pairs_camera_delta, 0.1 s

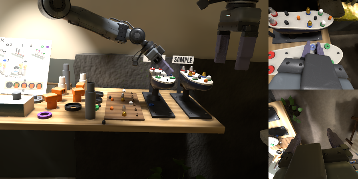R 240 -71 522, -6 96 27, 8 28 -96, 94. L 157 -80 924, 69 72 7, -17 25 -95, 21. Base. Camera 345, 6 -96 -27

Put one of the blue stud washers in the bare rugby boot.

R: position x=+0 y=+0 z=+0 | L: position x=+0 y=+1 z=+0 rotation rx=-0.1 ry=-0.1 rz=+0.1 grip=+15
